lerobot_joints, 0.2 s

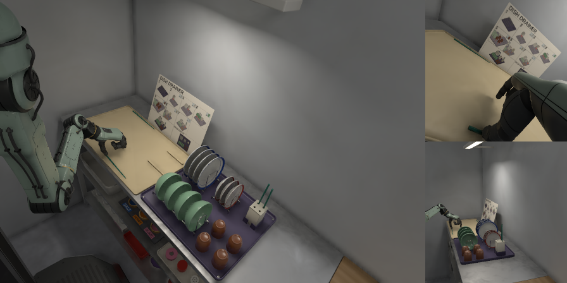R joints -58 -2 104 -39 -80 62, 428 315 833, 13 -1 -99, 99 -8 13, 49, tips 19 9 148, 20 102 150, 8 53 89, -14 48 80. Torso joints 704. Base. Camera 60 -622 1729, 59 51 -63, 74 -65 16
{"j1.pos": -57.5, "j2.pos": -2.0, "j3.pos": 103.9, "j4.pos": -39.0, "j5.pos": -80.0, "j6.pos": 61.8, "grip.pos": 43, "thumb_x.pos": 18.8, "thumb_y.pos": 8.6, "thumb_z.pos": 148.4, "index_x.pos": 19.5, "index_y.pos": 101.7, "index_z.pos": 149.6, "middle_x.pos": 8.3, "middle_y.pos": 52.5, "middle_z.pos": 89.5, "ring_x.pos": -13.8, "ring_y.pos": 48.4, "ring_z.pos": 79.9, "t1.pos": 704.3, "forward.pos": 0.0, "left.pos": 0.0, "turn_left.pos": 0.0}

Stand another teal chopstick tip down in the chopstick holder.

{"j1.pos": -54.8, "j2.pos": 0.0, "j3.pos": 101.2, "j4.pos": -38.5, "j5.pos": -77.6, "j6.pos": 60.2, "grip.pos": 41, "thumb_x.pos": 19.0, "thumb_y.pos": 10.3, "thumb_z.pos": 148.7, "index_x.pos": 19.5, "index_y.pos": 101.6, "index_z.pos": 149.7, "middle_x.pos": 8.2, "middle_y.pos": 52.2, "middle_z.pos": 88.8, "ring_x.pos": -13.8, "ring_y.pos": 48.4, "ring_z.pos": 80.0, "t1.pos": 704.1, "forward.pos": 0.0, "left.pos": 0.0, "turn_left.pos": 0.0}
